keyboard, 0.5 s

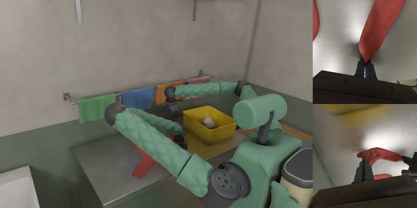R 123 763 1492, 6 100 4, 54 0 -84, 4. L 163 934 1264, 0 100 1, 97 0 25, 6. Base. Camera 948, 1 40 92, 100 -3 0

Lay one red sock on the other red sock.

R> d8 f1 s8 z3 L> d7 s11
